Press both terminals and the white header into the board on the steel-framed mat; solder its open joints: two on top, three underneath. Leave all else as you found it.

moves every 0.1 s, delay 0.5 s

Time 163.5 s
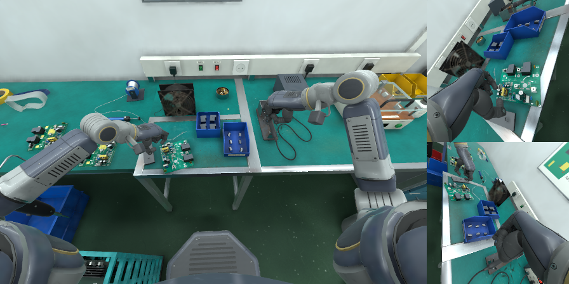C554 R544602347489599508422486561000t521544580i517546624m506543574r490540566l478539560e600604277 L444633344500600500445500417010t518471607i518435608m506456574r490460566l478460559e378586263 E498554

L487501507500482500500t500499499i500503499e504504504
L488501507500481500500i500500499e505506506
L488500507500481500500
L488500507500482501500t500499500i500499500
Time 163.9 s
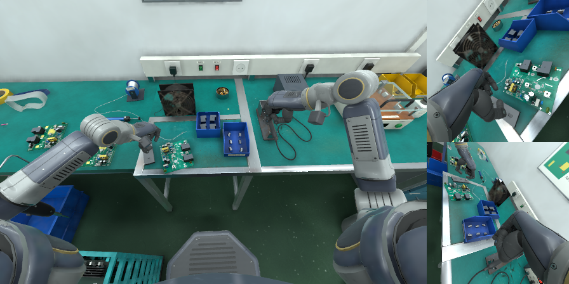C554 R544602347489599508422486561000t521544580i517546624m506543574r490540566l478539560e600604277 L438634347500600500471500404011t517472607i518436608m506456574r490460566l478460559e379589262 E498554

L488500506500482501500
L489500505500483500500
L491500505500486500500
L492500504500489501500
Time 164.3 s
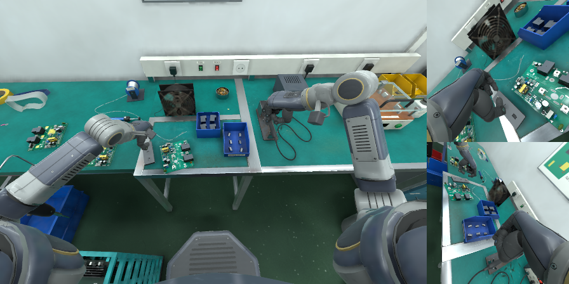C554 R544602347489599508422486561000t521544580i517546624m506543574r490540566l478539560e600605277 L433634350501600500499500400009t517471606i518437607m506456574r490460566l478460559e381592264 E498554

L495502502500492500500
L498506501500495500500
L499505500
hold
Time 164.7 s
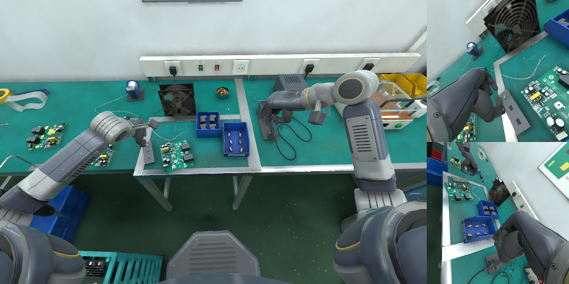C554 R544602347489599508422486561000t521544580i517546624m506543574r490540566l478539560e600605277 L428635353500600500524500403008t517470606i518436607m506456574r490460566l478460559e384595267 E498554

hold
hold
hold
L501506499501500500500e500500499
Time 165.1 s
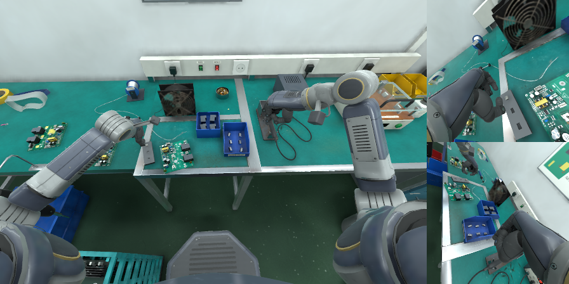C554 R544602347489599508422486561000t521544580i517546624m506543574r490540566l478539560e600604277 L426637354500600499532499405008t517470606i518436607m506456574r490460566l478460559e385596268 E498554

L501514499
L500517499
L500517499500499500500
L499515499
L500512499
L500508499
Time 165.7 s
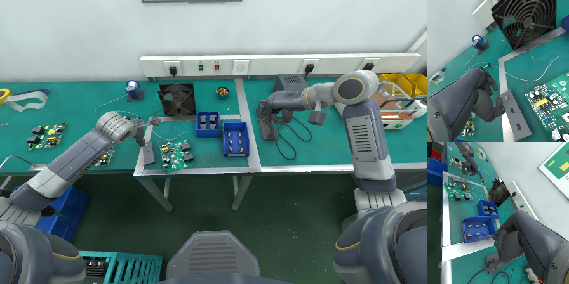C554 R544602347489599508422486561000t521544580i517546624m506543574r490540566l478539560e599605277 L426639354500600500532500405008t517470606i518436607m506456574r490460566l478460559e385597267 E498554

L500506499
L500504499
hold
hold
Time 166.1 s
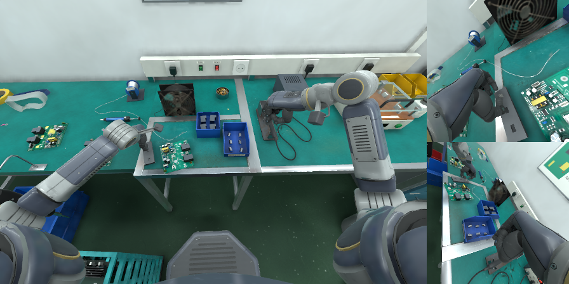C554 R544602347489599508422486561000t521544580i517546624m506543574r490540566l478539560e599605277 L426646354500600500532500405008t517470606i518436607m506456574r490460566l478460559e387600266 E498554

Lt500496500i500504500
Lt500495500
Li500505500
Li500505500
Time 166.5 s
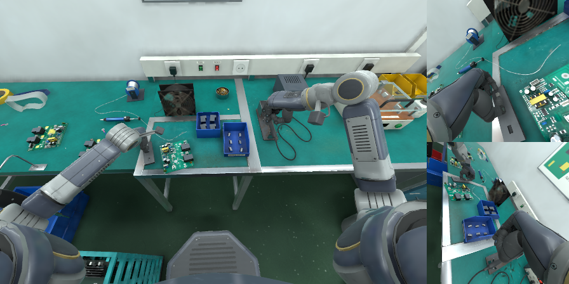C554 R544602347489599508422486561000t521544580i517546624m506543574r490540566l478539560e599605277 L426648354500600500532500405008t517470606i518436607m506456574r490460566l478460559e387601265 E498554

Lt500499500i500505500
L500499499t500498500i500505500
Lt500499500i500501500
Lt500500499i500502499
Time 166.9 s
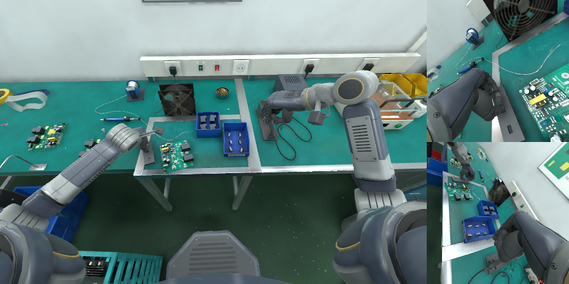C554 R544602347489599508422486561000t521544580i517546624m506543574r490540566l478539560e599605277 L426648354500600500532500405002t517466606i518440608m506456574r490460566l478460559e387601265 E498554

Lt501498498i501503498m500500497r500500497l501500498
hold
Lt501496498i501504498m500500497r500500497l501500497
Lm500500497r500500497
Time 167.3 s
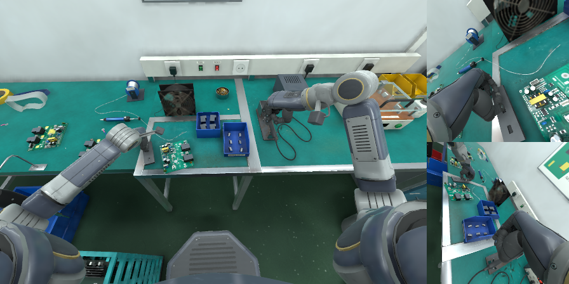C554 R544602347489599508422486561000t521544580i517546624m506543574r490540566l478539560e599605277 L426648354500600500532500405000t517465607i518444609m506456574r490460566l478460559e387601265 E498554

Lm500500497l500500498
Lm500500497r500500497l500500498
L500499499m500500497l500500498
L500496499
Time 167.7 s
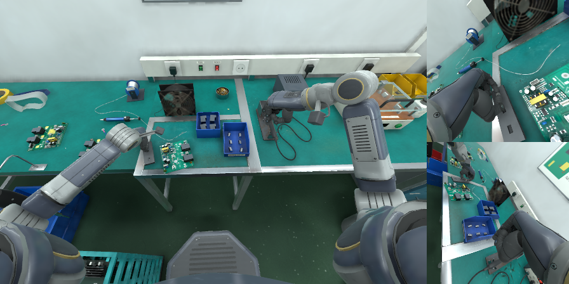C554 R544602347489599508422486561000t521544580i517546624m506543574r490540566l478539560e599605277 L426648354500600500532500405000t518465606i519445608m506456571r490460563l479460557e387601265 E498554

L500493499t500497499m500500497r499499498l500499498
L501491499
L501490499e497494504
L500489499i500504498m500499500r500498499l500499499e496493504
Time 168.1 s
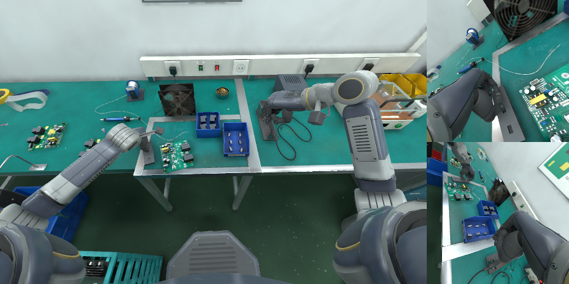C554 R544602347489599508422486561000t521544580i517546624m506543574r490540566l478539560e599605277 L426648354500600500532500405000t518464606i519445608m506456568r491460560l479460555e387601265 E498554

L499489499
L500493499
hold
hold
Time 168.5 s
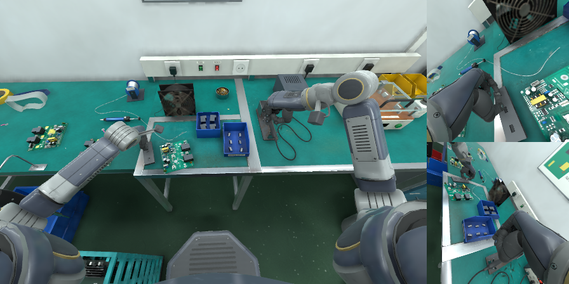C554 R544602347489599508422486561000t521544580i517546624m506543574r490540566l478539560e599605277 L427645354500600500532500405000t518464606i519445608m506456564r490459558l478459553e386599266 E498554

hold
L501490499500501500500
L503481498500503500500
L508483497500509500500
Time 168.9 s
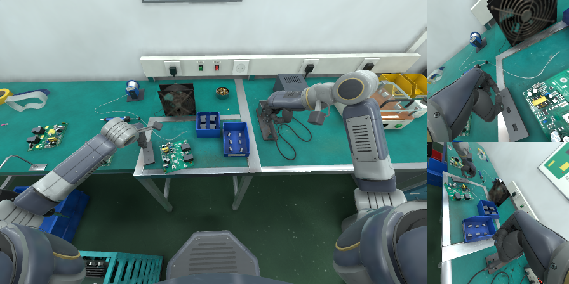C554 R544602347489599508422486561000t521544580i517546624m506543574r490540566l478539560e600605277 L426642354500600500532500405000t518465606i519445608m506455564r490458557l478458552e386598267 E498554

L514490495500515500500
L516495494501517500500e494492498
L517498494500518500500
L517500494500518500500
L518500494500518500500
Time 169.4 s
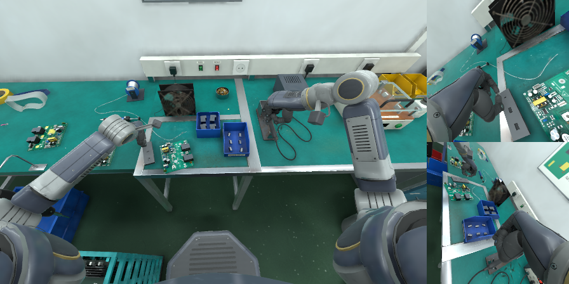C554 R544602347489599508422486561000t521544580i517546624m506543574r490540566l478539560e600605277 L427637354500600500529500404000t518465606i519445608m506455564r490457557l478458552e384596267 E498554

L517499493500518500500
L517499494500518500500
L517500494500518499500e496490503
L517500494500518499500
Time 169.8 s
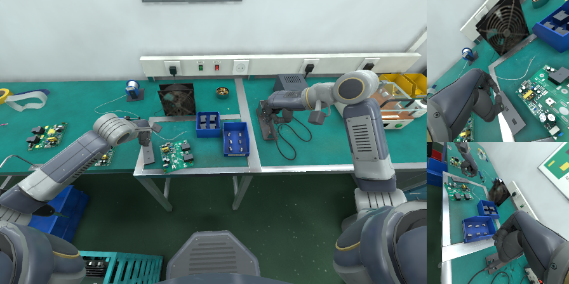C554 R544602347489599508422486561000t521544580i517546624m506543574r490540566l478539560e600604277 L434635352500600500506500400000t518465606i519445608m506455564r490457557l478458552e383593267 E498554

L517499494500518500500
L517499494500518500500
L517500493500518500500
L517500493500518500500
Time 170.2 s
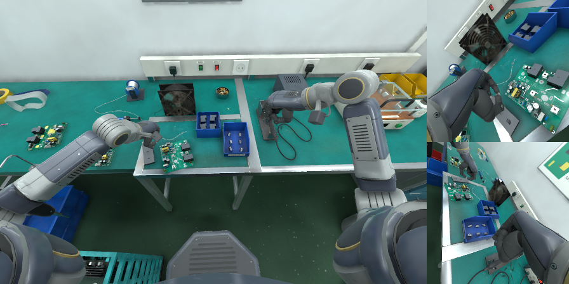C554 R544602347489599508422486561000t521544580i517546624m506543574r490540566l478539560e600604277 L442635349499600500476500403000t518465606i519445608m506455564r490457557l478458552e381590267 E498554

L517499494500518500500
L517499494500518499500e502493511
L517500494500518499500
L517500494500518500500
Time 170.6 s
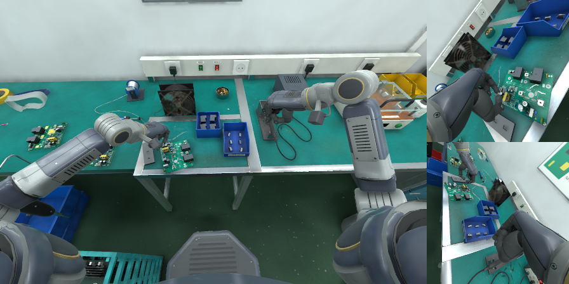C554 R544602347489599508422486561000t521544580i517546624m506543574r490540566l478539560e600604277 L450635347500600500450500413000t518465606i519445608m506455564r490457557l478458552e380587270 E498554

L517499494500518500500
L517499494500518500500
L516500494500517500500
L514500494500515500500
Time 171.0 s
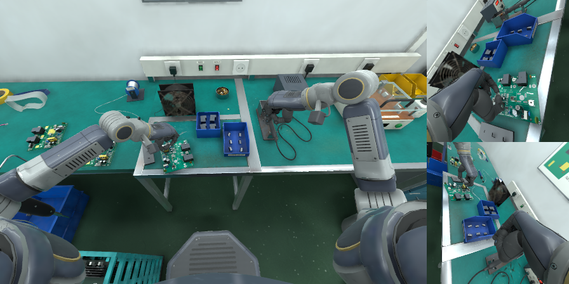C554 R544602347489599508422486561000t521544580i517546624m506543574r490540566l478539560e599605277 L457635344500600500428500430000t518465606i519445608m506455564r490457557l478458552e381584274 E498554

L511500495500512500500e506498511
L508501496500509500500
L505504497500506500500
L503507498500503500500
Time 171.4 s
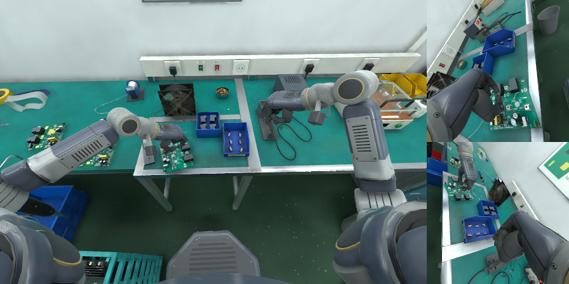C554 R544602347489599508422486561000t521544580i517546624m506543574r490540566l478539560e599605277 L465636342500600500412500452000t518465606i519445608m506455564r490457557l478458552e384584280 E498554

L501506499500501500500
hold
hold
hold
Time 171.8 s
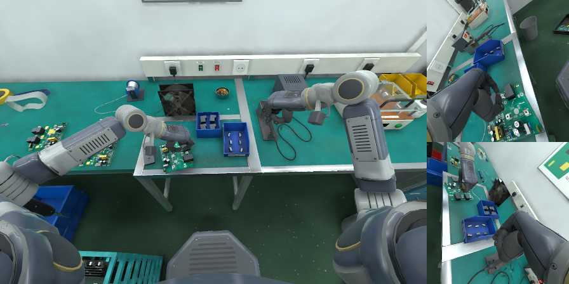C554 R544602346489599508422486561000t521544580i517546624m506543574r490540566l478539560e599605277 L469636340500600500406500467000t518465606i519445608m506455564r490457557l478458552e386584282 E498554

hold
L505500493
L511502487500498500500
L514503484500497500500
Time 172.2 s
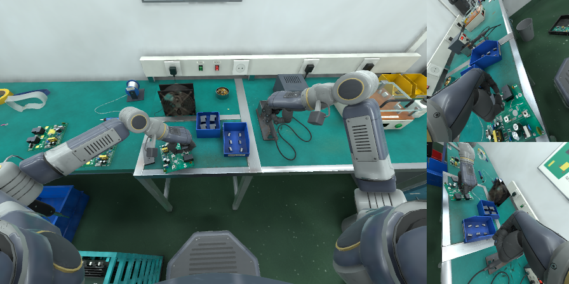C554 R544602346489599508422486561000t521544580i517546624m506543574r490540566l478539560e599605277 L470638340500600500405500469000t518465606i519445608m506455564r490457557l478458552e387585283 E498554

L514503484500497500500
L511507488
L507511492e502504500
L503514496e502504500
L500514499
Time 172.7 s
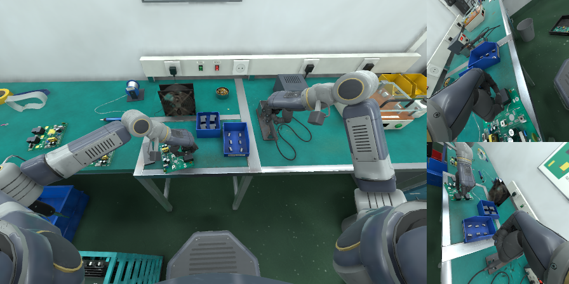C554 R544602346489599508422486561000t521544580i517546624m506543574r490540566l478539560e599605277 L473639336499600500406500467000t518465606i519445608m506455564r490457557l478458552e387586282 E498554

L499512499
L500510499
L500508499
L500506499t500498500
